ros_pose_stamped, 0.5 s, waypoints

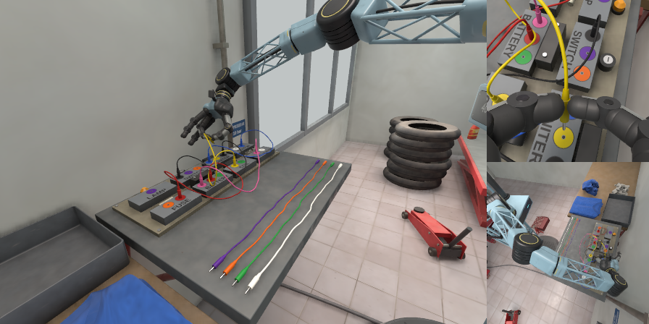R 874 -179 127, -4 73 -69, 100 5 -1, 2, tips 0 -16 158, 30 95 175, 0 10 160, -30 98 176. Base. Camera 416 526 378, 39 -84 -39, -91 -40 -5
pose: {position: {x: 0.8742, y: -0.1786, z: 0.1274}, orientation: {x: -0.634, y: -0.663, z: -0.271, w: 0.290}}
gripper: {position: 0.0019}
thumb: {thumb_x: 0.0000, thumb_y: -0.0155, thumb_z: 0.1581}
index: {index_x: 0.0303, index_y: 0.0953, index_z: 0.1755}
middle: {middle_x: 0.0000, middle_y: 0.0096, middle_z: 0.1603}
ring: {ring_x: -0.0303, ring_y: 0.0980, ring_z: 0.1755}
base: {forward: 0.0000, left: 0.0000, turn_left: 0.000}

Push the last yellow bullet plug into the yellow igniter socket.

pose: {position: {x: 0.8735, y: -0.1777, z: 0.0744}, orientation: {x: -0.657, y: -0.635, z: -0.291, w: 0.284}}
gripper: {position: 0.0000}
thumb: {thumb_x: 0.0000, thumb_y: -0.0041, thumb_z: 0.1508}
middle: {middle_x: 0.0000, middle_y: -0.0087, middle_z: 0.1482}
ring: {ring_x: -0.0303, ring_y: 0.0979, ring_z: 0.1756}
